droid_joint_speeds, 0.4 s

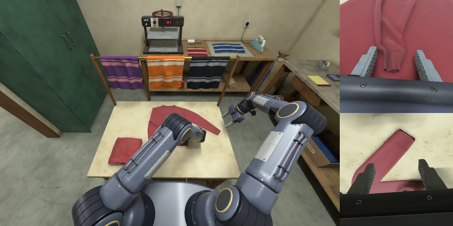R joints 32 54 10 62 -4 66 -115, 555 -372 911, 1 42 -91, -100 1 0, 71. L joints -44 92 -9 65 -69 68 -39, 541 -33 829, 54 62 -57, 76 -65 0, 62. Torso joints 590. Base. Head 0 50. Camera 51 -3 1599, 64 0 -77, 0 -100 0

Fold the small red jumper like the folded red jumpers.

[0.00, 0.00, 0.00, 0.00, 0.00, 0.00, 0.00, 0.35, -0.11, -0.09, 0.06, 0.06, 0.07, 0.10, -0.01, 0.43, 0.000, 0.000, 0.000, 0.000, 0.00, 0.00]
